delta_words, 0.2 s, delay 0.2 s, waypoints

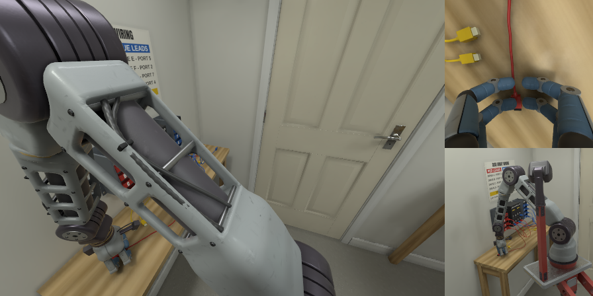R -344 589 280, -5 99 16, 59 16 -79, 10, tips 19 -13 131, 18 12 131, -18 13 131, -18 -12 129. Base. Camera 1414, 0 51 86, 100 0 0

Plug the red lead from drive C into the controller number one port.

R left 3 down 3 away 2 ccw 1 tipright 1 open 1t500500500i500500500m500500500r500497504 B500500500
